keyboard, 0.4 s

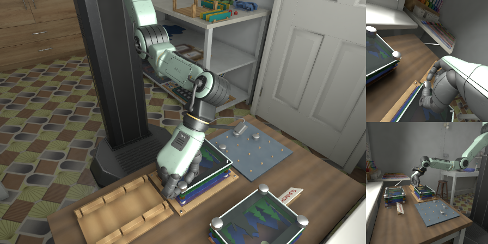R 0 515 392, 0 100 0, -67 0 -74, 13, tips 22 34 128, 25 79 130, 8 54 84, -13 51 75. Base. Camera 1304, 0 61 79, 100 -1 0

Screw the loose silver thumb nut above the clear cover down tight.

> x10 thumb -10 7 0 index 9 -8 0
